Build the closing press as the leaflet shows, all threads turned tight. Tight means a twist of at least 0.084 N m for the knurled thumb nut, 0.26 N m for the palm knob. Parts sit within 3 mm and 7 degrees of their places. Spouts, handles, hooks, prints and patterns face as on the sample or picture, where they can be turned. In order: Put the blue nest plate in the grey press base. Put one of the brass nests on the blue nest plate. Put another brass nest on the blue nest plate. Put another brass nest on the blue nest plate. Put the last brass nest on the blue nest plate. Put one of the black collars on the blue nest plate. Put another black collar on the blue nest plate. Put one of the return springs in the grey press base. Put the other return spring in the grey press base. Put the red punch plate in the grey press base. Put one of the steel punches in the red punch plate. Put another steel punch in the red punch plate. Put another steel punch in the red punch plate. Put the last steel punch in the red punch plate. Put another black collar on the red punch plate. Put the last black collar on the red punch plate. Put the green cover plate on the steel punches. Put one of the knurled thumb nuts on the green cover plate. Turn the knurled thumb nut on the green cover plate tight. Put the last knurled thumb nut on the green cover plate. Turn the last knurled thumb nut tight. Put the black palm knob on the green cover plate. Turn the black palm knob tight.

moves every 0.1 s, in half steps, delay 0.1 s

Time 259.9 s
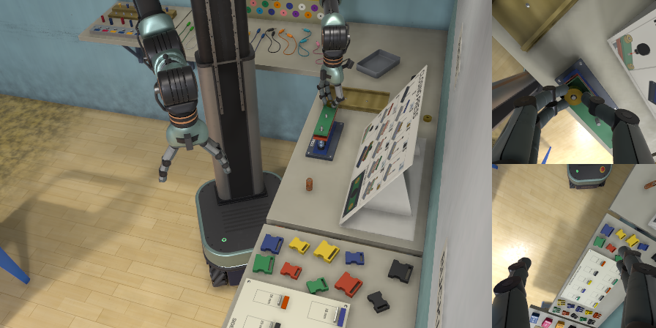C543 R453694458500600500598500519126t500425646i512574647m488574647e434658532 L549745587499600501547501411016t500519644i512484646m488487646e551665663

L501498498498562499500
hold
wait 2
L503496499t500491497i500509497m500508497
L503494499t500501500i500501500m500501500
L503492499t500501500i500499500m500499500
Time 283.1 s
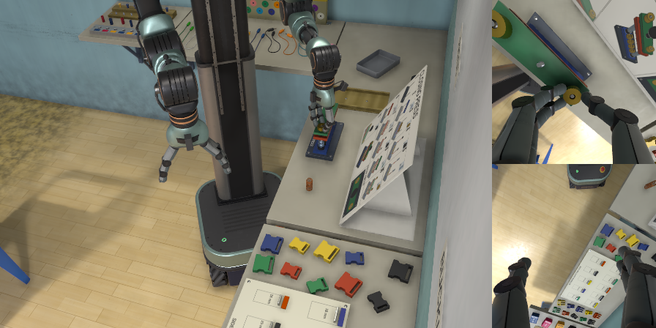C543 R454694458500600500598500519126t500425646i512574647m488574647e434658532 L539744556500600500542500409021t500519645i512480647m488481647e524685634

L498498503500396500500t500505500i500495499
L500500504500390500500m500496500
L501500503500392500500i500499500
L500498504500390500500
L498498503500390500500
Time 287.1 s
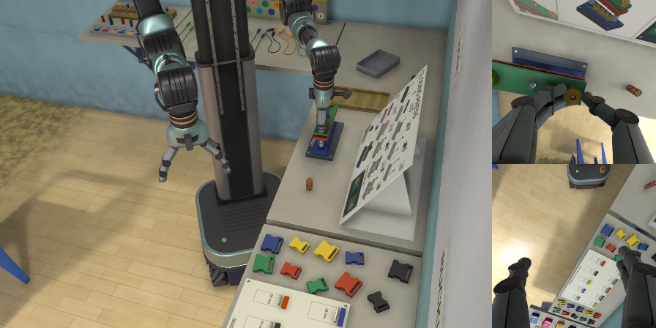C543 R453694458500600500598500519126t500425646i512574647m488574647e434658532 L539744556500600500475500403021t500520646i512482647m488481647e524685634

L499500502500608500500t500492497i500506498m500506498
L499500502500610500500t500484493i500511495m500512495
L499500502500610500500t500478490i500516493m500516493
L499498502500610500500t500480491
L499498502500610500500t500480491i500514495m500516494
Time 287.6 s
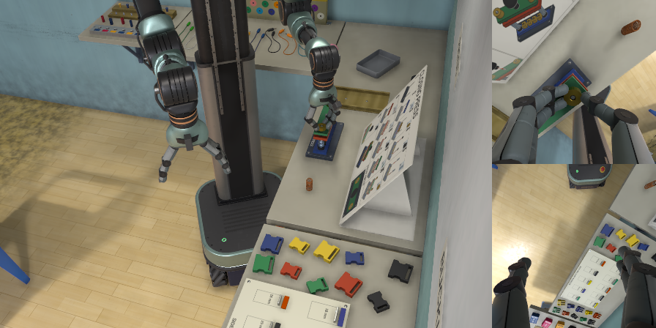C543 R453694458500600500598500519126t500425646i512574647m488574647e434658532 L538744556500600500406500466017t500518645i512484646m488483646e523685634

L499498502500608500500
L499498502500608500500
L501498503500610500500
L501498503499610502500
L501498503499608502500
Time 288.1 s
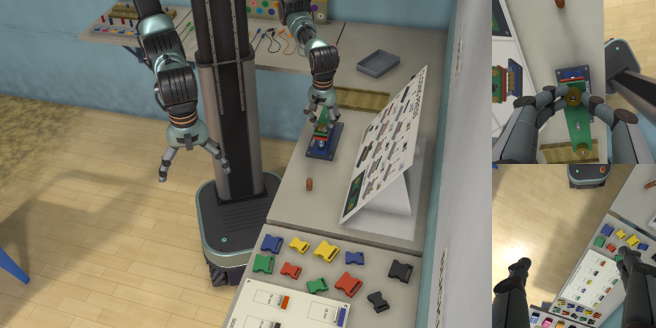C543 R453694458500600500598500519126t500425646i512574647m488574647e434658532 L538744556500600500419500559017t500518645i512485646m488483646e523685634

L502498501498610499500
L502498501498608499500
L502498501500610500500
L502498501500610500500
L503498499500608500500
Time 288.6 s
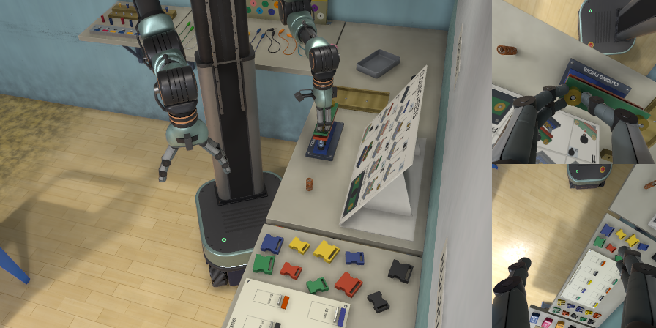C543 R453694458500600500598500519126t500425646i512574647m488574647e434658532 L538744556500600500504500600017t500518645i512485646m488483646e523684635

L501498498500608500500
L501498498500608500500
L501498498500608500500
L501498498500610500500
L501498498499608502500
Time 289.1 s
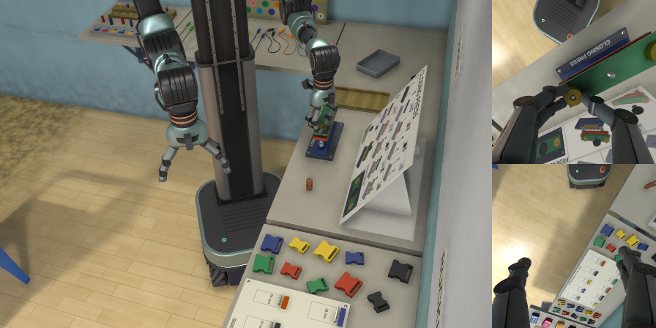C543 R453694458500600500598500519126t500425646i512574647m488574647e434658532 L539744556500600500584500554017t500518645i512485646m488483646e523684634

L499498497499610502500
L499498497498608499500
L499498497498612499500
L499498497500610500500
L498498499500610500500
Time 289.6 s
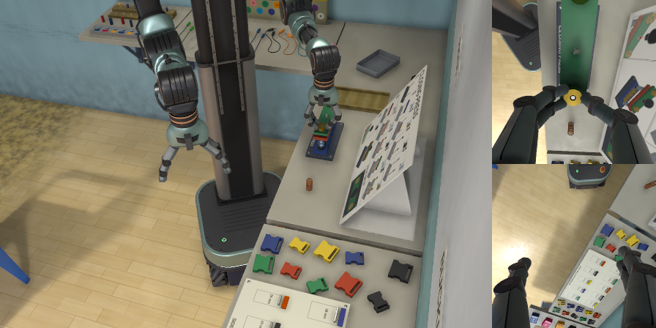C543 R453694458500600500598500519126t500425646i512574647m488574647e434658532 L539744556500600500591500459017t500518645i512484646m488483646e524685634

L498498499500608500500
L497498498499602502500
L498498499499564502500
L497498501498524499500
L497498501498504499500
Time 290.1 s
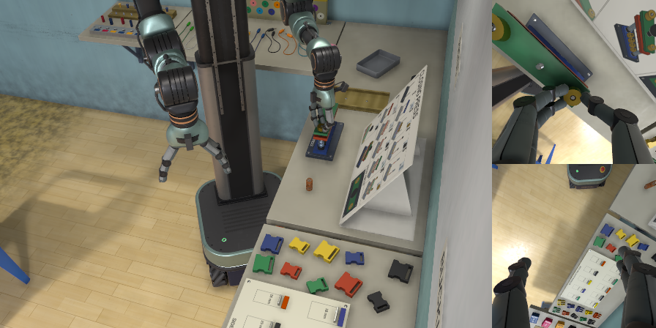C543 R454694458500600500598500519126t500425646i512574647m488574647e434658532 L539744556499600500537500407017t500518645i512484646m488482646e524685634

hold
Lt500482492i500512495m500515494
Lt500486495i500510497m500512496
L497496501500496500500t500495498i500503499m500504499
L497496501500494500500t500501500i500499500m500499500
L497494501500492500500t500502500i500498500m500498500
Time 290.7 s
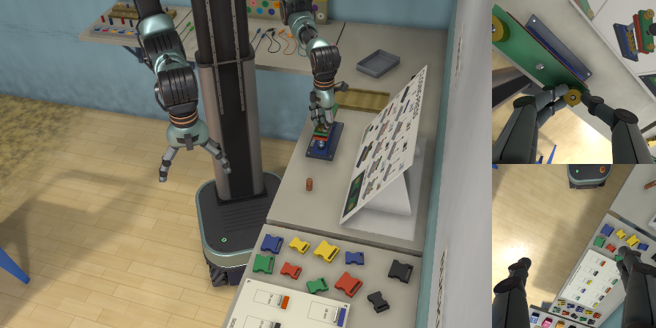C543 R454694458500600500598500519126t500425646i512574647m488574647e434658532 L539744556500600500537500407019t500519645i512484646m488482647e524685634

L497494501500486500500t500503500i500497500m500497500
L499494502500452500500t500504500i500496500m500496500
L499496502500416500500t500504500i500494500m500496500
L501498503500396500500
L500500504500392500500t500502500
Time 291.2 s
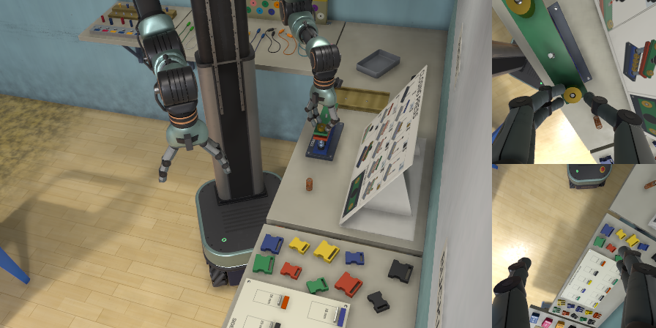C543 R453694458500600500598500519126t500425646i512574647m488574647e434658532 L539743556500600500573500431029t500524645i512478646m488477647e524685634

L500500504500392500500
L498498503500390500500
L499498502500390500500
L499498502500390500500
L499500502500390500500
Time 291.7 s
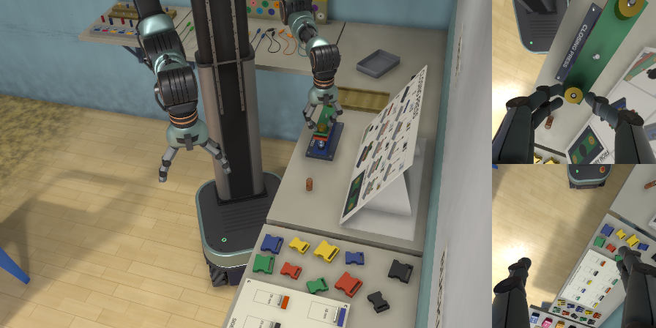C543 R453694458500600500598500519126t500425646i512574647m488574647e434658532 L539743556500600500598500522032t500525645i512476647m488476647e524684634

L498498503500392500500
L498498503500392500500
L499498502500390500500
L499498502500392500500
L499498502500392500500
